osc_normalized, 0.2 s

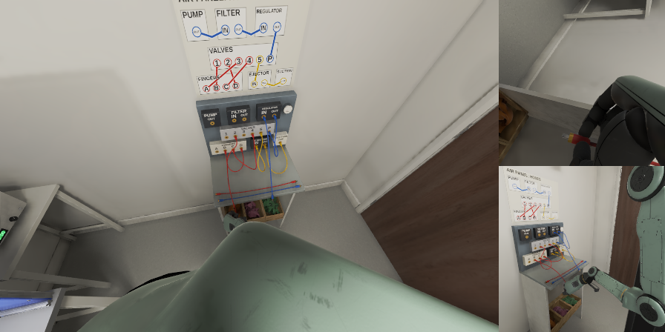R 260 -363 738, 10 -75 -65, 95 26 -15, 0, tips 22 42 128, 25 66 130, 9 54 76, -14 51 68. Base. Head -65 52. Camera 61 -68 1625, 26 -56 -79, -91 -42 0

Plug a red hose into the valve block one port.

[-0.001, 0.002, 0.009, 0.000, 0.000, 0.000, 1.00, 0.000, 0.000, 0.000, 0.000, 0.000, 0.000, 0.000, 0.000, 0.000, 0.000, 0.000, 0.000, 0.000, 0.000, 0.000, 0.000, 0.000]
